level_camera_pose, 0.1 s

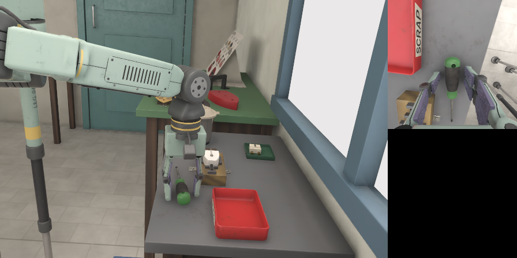R -1 394 669, 0 100 1, -99 1 -15, 52. Base. Camera 1123, 2 35 94, 100 -6 0
R500599417500600501401501485052 B500500500

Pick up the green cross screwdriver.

R500599417500600501401501486026
